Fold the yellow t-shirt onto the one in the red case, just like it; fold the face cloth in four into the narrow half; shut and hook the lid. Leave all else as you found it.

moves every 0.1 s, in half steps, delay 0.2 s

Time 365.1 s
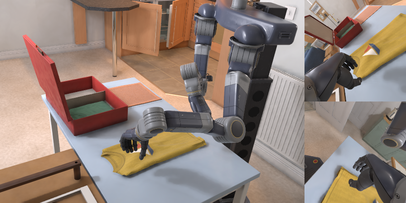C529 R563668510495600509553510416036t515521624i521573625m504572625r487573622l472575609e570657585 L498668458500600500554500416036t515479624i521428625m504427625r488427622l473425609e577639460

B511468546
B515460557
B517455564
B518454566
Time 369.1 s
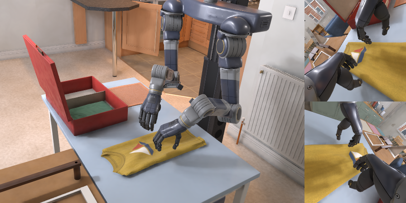C529 R511680518500600500467500406044t515517624i521577625m504576625r487577622l472579609e537661611 L527681485500600500600500494044t515482624i521424625m504423625r487424622l473421609e599662532

R488532488498512499500 L499526506500494500500
R492520493 L500516504
R497506501499502502500
hold
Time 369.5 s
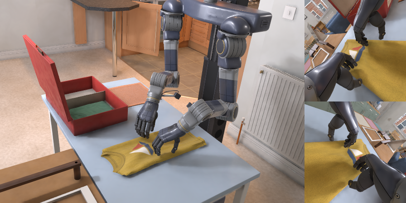C529 R508687515501600500459500409044t515517624i521577625m504576625r487577622l472579609e537661610 L527687486500600501600500498044t515482624i521424625m504423625r487424622l473421609e597663537

hold
hold
R501502503 L501502503
L501506503
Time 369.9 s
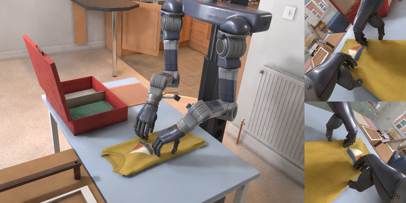C529 R508687515500600500459500409044t515517624i521577625m504576625r487577622l472579609e537661611 L527687486500600500600500498044t515482624i521424625m504423625r487424622l473421609e597663537

R501502503 L502506501
R501502503 L502506501
R501504503 L499508502
L499508502
